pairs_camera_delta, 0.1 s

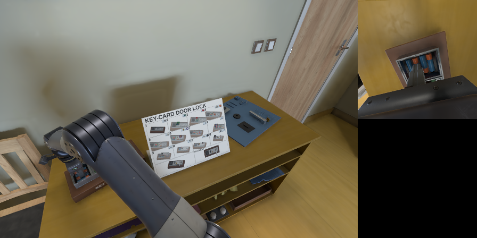R -429 242 745, 0 77 64, -62 -51 60, 0. Base. Camera 735, 0 -77 -64

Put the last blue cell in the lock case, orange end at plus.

position x=+2 y=+9 z=+6 rotation rx=-0.4 ry=+0.3 rz=-0.4 | base forward=+0 left=+0 turn_left=+0.0
